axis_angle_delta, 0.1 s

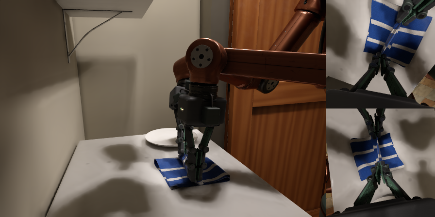R 612 -134 48, 21 48 -85, 97 0 24, 3. L 625 -14 36, 9 1 -100, -99 -10 -9, 4. Camera 800 416 290, -22 -95 -21, -97 23 -2

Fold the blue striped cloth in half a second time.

right position: 0.7 0.0 -0.2; rotation: -0.52 0.79 -0.32 0.4; gripper: 0.0
left position: 0.6 0.1 -0.1; rotation: -0.53 0.84 0.16 0.2; gripper: 0.0
